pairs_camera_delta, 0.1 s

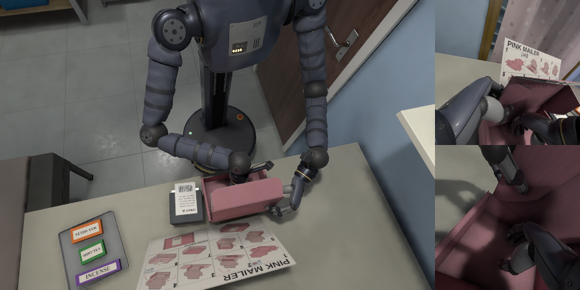R 88 196 890, -6 20 98, 15 97 -19, 49, tips 15 19 124, 22 90 126, 5 77 126, -13 75 122, -27 77 109. L 170 197 768, -87 34 37, -16 -88 44, 3, tips 15 -40 122, 20 -58 124, 4 -58 124, -12 -58 121, -27 -58 109. Base. Camera 1739, 4 -39 -92

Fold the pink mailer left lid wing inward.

R: position x=+10 y=-7 z=+3 rotation rx=+0.3 ry=-1.0 rz=-2.8 grip=-8 thumb thumb_x=+0 thumb_y=+0 thumb_z=+0 index index_x=-1 index_y=-14 index_z=+0 middle middle_x=-1 middle_y=-2 middle_z=-1 ring ring_x=+0 ring_y=+0 ring_z=+0 little little_x=+0 little_y=+0 little_z=+0 | L: position x=+13 y=-11 z=+8 rotation rx=+0.1 ry=-1.1 rz=-2.7 grip=-3 thumb thumb_x=+2 thumb_y=-16 thumb_z=-6 index index_x=+0 index_y=+11 index_z=-4 middle middle_x=+1 middle_y=+5 middle_z=-2 ring ring_x=+0 ring_y=+2 ring_z=-1 little little_x=+0 little_y=+0 little_z=+0 | base forward=+0 left=+0 turn_left=+0.0
